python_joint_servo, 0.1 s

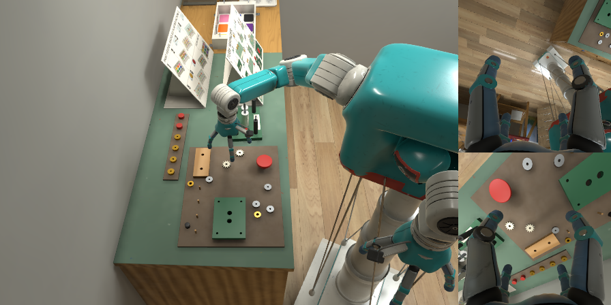R joints -45 35 45 125 56 -102 33, 69 -578 189, -1 -1 -100, 59 -81 0, 124, tips 0 -69 123, 68 0 123, 0 68 123, -69 0 123. L joints 106 25 -65 79 -74 102 -11, 418 -7 506, 0 0 -100, 0 -100 0, 126, tips 0 73 123, 73 0 123, 0 -73 123, -73 0 123. Torso joints 663. Base. Camera 782 -120 1165, -53 -35 -77, -48 87 -6
right.servo_j([-0.792, 0.603, 0.788, 2.177, 0.986, -1.784, 0.578])
right.gripper.move(0.124)
right.move_thumb(0.000, -0.069, 0.123)
right.move_index(0.068, 0.000, 0.123)
right.move_middle(0.000, 0.068, 0.123)
right.move_ring(-0.069, 0.000, 0.123)
left.servo_j([1.844, 0.440, -1.136, 1.383, -1.298, 1.780, -0.191])
left.gripper.move(0.126)
left.move_thumb(0.000, 0.073, 0.123)
left.move_index(0.073, 0.000, 0.123)
left.move_middle(0.000, -0.073, 0.123)
left.move_ring(-0.073, 0.000, 0.123)
torso.move(0.663)
base.move(0.000, 0.000, 0.000)

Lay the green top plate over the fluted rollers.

right.servo_j([-0.725, 0.717, 0.623, 2.193, 0.980, -1.743, 0.809])
right.gripper.move(0.125)
right.move_middle(0.000, 0.069, 0.123)
right.move_ring(-0.069, 0.000, 0.124)
left.servo_j([1.843, 0.439, -1.137, 1.382, -1.299, 1.779, -0.192])
torso.move(0.664)
